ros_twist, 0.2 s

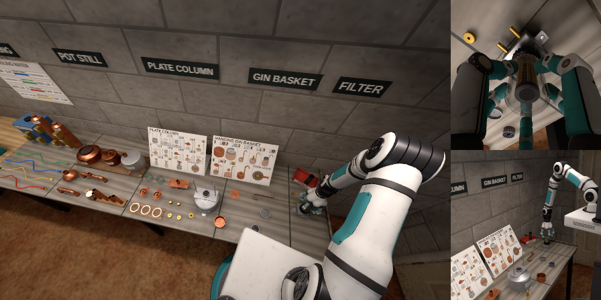R 518 -81 880, 0 0 -100, -100 -2 0, 46, tips 0 -29 146, 29 -9 146, 19 26 146, -18 26 146, -28 -9 146. Base. Camera 12 217 1812, 56 25 -79, 41 -91 0

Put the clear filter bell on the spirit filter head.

twist: {linear: {x: -0.003, y: 0.004, z: -0.008}, angular: {x: -0.01, y: 0.00, z: 0.05}}
gripper: {position: 0.033}
thumb: {thumb_x: 0.000, thumb_y: -0.048, thumb_z: 0.017}
index: {index_x: 0.075, index_y: -0.029, index_z: 0.035}
middle: {middle_x: 0.050, middle_y: 0.061, middle_z: 0.035}
ring: {ring_x: -0.050, ring_y: 0.067, ring_z: 0.038}
little: {little_x: -0.063, little_y: -0.019, little_z: 0.028}
cmd_vel: {linear: {x: 0.000, y: 0.000}, angular: {z: 0.00}}
